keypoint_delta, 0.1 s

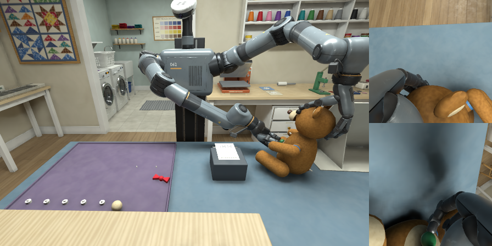R 387 405 625, 61 20 -76, 51 64 57, 6, tips 16 30 107, 25 61 109, 6 45 63, -14 43 56. L 436 252 544, -39 80 46, -53 -60 60, 96, tips 17 15 121, 29 -104 123, 6 -106 123, -17 -97 121. Base. Camera 469, -1 42 91, 100 2 0

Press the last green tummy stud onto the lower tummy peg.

R502501498501507504495498496t504510496i499490495m500500500r500500500 L502511500504501496495494507t501450501i497538502m500526501r502507501 B500500500
